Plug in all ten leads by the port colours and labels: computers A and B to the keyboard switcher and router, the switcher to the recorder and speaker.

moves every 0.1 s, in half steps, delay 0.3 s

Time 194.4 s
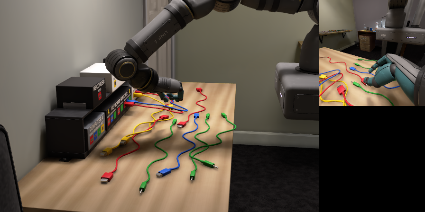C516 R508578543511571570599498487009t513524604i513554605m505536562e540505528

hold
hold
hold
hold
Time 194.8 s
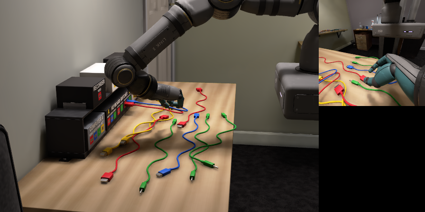C516 R508582543513570571598500482009t513524604i513554605m505536562e539509528

hold
R501498502
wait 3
R501506508
R502514519
R504528533500502500500
R505538546
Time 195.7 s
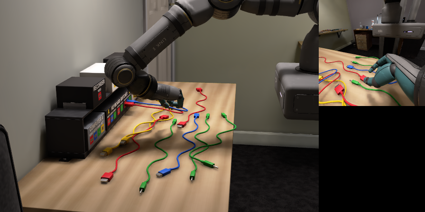C516 R508582543513570571598500482009t513524604i513554605m505536562e539509528

R506548552
R505550550
R505548535
R504542523
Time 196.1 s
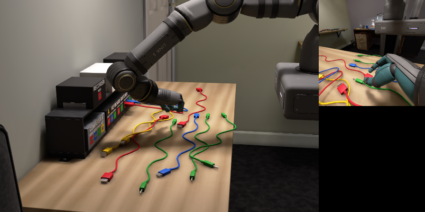C516 R509586548514570571598500481009t513524604i513554605m505536562e539512530

R501530508501502502500
R501520502
hold
hold
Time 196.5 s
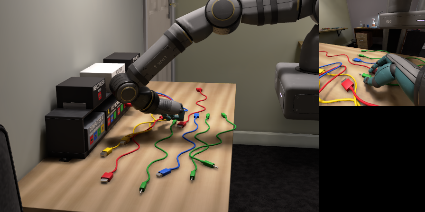C516 R510595555514570571598500481009t513524604i513554605m505536562e540520532

R501504502i499501500
Rt498500500
Ri499502500
Rt498502500i499499500
R503504501t499505500i500497500
R504504500
Rt499506500i500496500
Rt499505500i500496500
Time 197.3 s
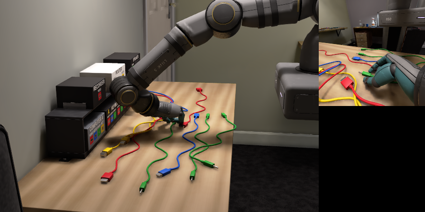C516 R509597555514569571598500480008t514524605i513554605m505536562e540522531

Rt498505500i500496500
Rt498506500i500495500
Rt499502499i500497499
Rt499508497i501492497
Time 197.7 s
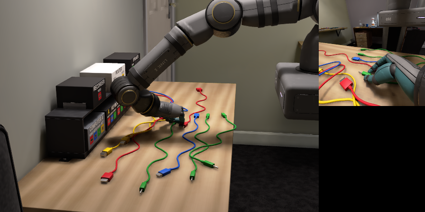C516 R510597555514569571598500480002t514529605i514551606m505536562e540521532

Rt500514494i502487494m500500498
Rt500518493i502484493m501500497
Rt500517493
Rm500500497
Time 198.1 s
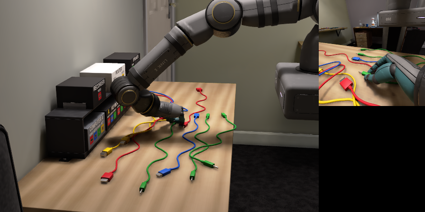C516 R510597555514569571598500480000t515531605i514549605m505536562e540521532

Rm500500497
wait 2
R501496502t500517493i503483493m500500497
R501488502t500518493i503482493
R502470505500498500500t501518492
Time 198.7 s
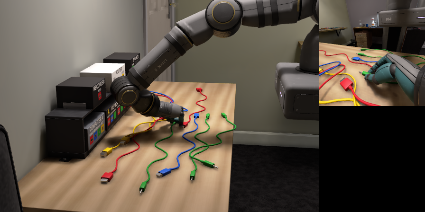C516 R510597555514569571598500480000t514532604i513549605m505536557e540521532

R506454513t500512495i501487495m500501498
R513448538499492498500t503507498i495492497
R522456569499486498500t507506498
R531474598499482498500i500492497
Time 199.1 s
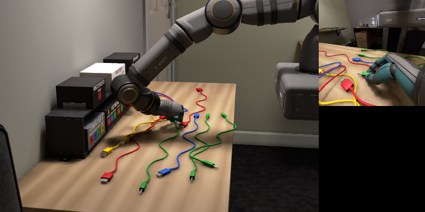C516 R510595555514569571598500480000t512533604i519548605m506536554e540519533

R538490612500480500500i501492497
R540500618502478499500
R539504621502476499500t500511497i501490497
R539504621501476497500t500512496i502488496
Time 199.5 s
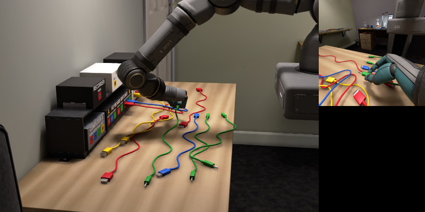C516 R513588566509569571599500488000t514531604i513549605m506537553e542506539

R539504621499476498500t500514495i502486495
R538504619499476498500t501516494i503484493
R538504617502476499500t500517493i503483492
R528502606502470499500t501518492i504482492
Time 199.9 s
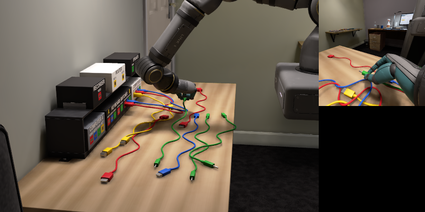C516 R520588588499569572600499502000t515532604i513549606m506537553e546500548

R516498589502464499500
R502496563502458499500
R489494538502456499500
R481494522504456498500t500515494i503485494
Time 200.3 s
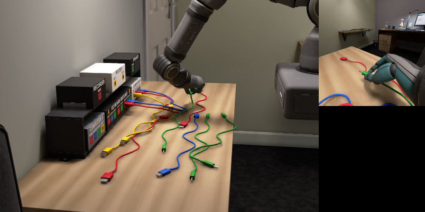C516 R526589609488569572598498518000t515532604i513548605m506537553e550496555

R476494515504458498500t499509497i502490497
R475494513504458498500t498507498i501492498
R475494513502456499500t499507498i501491497
R476494515502456499500
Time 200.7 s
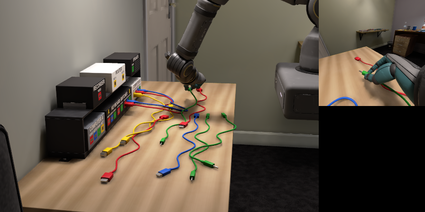C516 R525588618470568567590497544000t515532604i513549605m506537553e552492556

R475492513502456499500t500509497
R475492513502456499500
R476492515502456499500
R474494516502458499500
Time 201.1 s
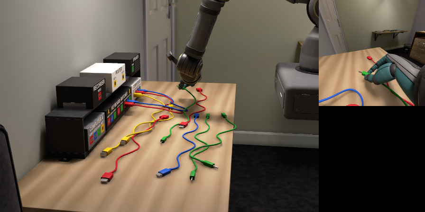C516 R520587620453567557575495566000t514531605i513549605m506537553e553489555

R474494516502458499500
R474494516503456501500
R473494517503456501500t500510497
R464498518503456501500t501512496i502489496
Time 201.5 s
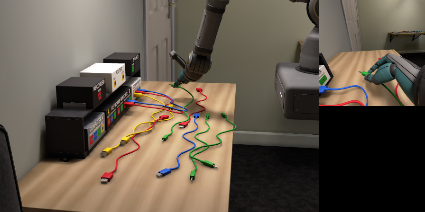C516 R514586622440567543554494584000t514531605i513549605m506537553e554488556

R454502519503458501500t501514495i502487495
R442512517503466501500t501515494i502485494
R435516516503478501500t501517493i502484493
R440520512t501518492i503482492
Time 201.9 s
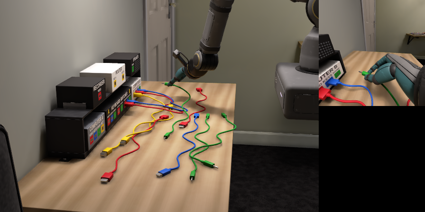C516 R510585625431567529533493594000t514531605i513549605m506537553e557488560

R450516510500496500500
R466512507t501515494i502484493
R477508504t502509497i495489495
Rt507506498i495491496
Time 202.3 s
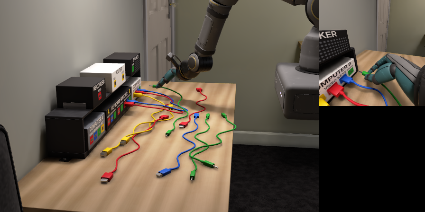C516 R498588628427566516514491599000t514532604i514549605m506537553e557494564

Ri501492497
hold
Rt501509497i501493498
hold
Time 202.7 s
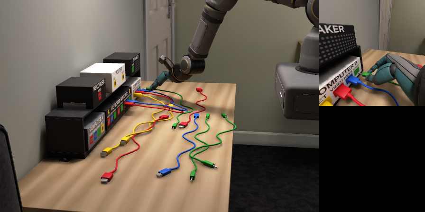C516 R493590628427566515513491599000t512531604i513548605m506537553e555498563

hold
R496500502498498490500
R493500503496498482500
R493498503497498484500
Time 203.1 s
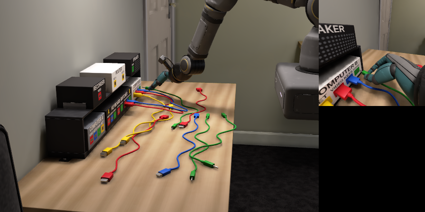C516 R493590628427566516513491599000t516531604i513549605m506537553e555498563

hold
hold
hold
Rt499508498i501491497
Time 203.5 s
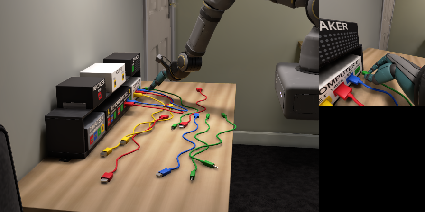C516 R492590629432572514511492599000t516531604i513549605m506537553e554498562

hold
hold
R499500498500498500500
R498500496
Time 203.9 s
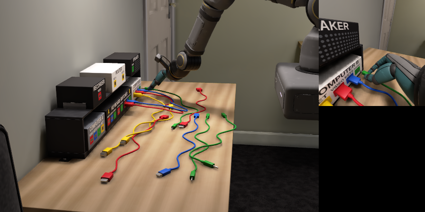C516 R492590629432572514511492599000t515531604i513549605m506537553e554497561

R497500497500498500500
R496498500
R494500501
hold
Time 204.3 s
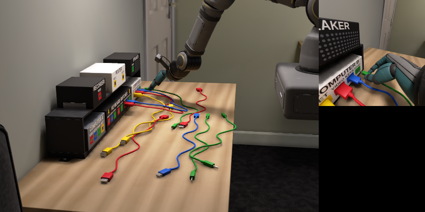C516 R492590629432572513511492599000t514531605i513549605m506537553e554497562

R496500500
R495498502
R495498502
R494498501
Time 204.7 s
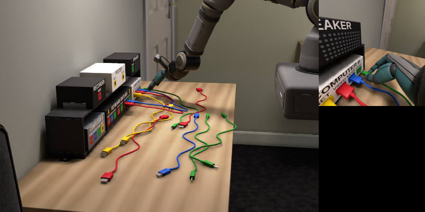C516 R491590628432573513510492599000t514531605i513549605m506537553e554498561

Rt502509497i502490496
Rt502511496i502488495
Rt502513495i502487495
Rt502515494i502485494
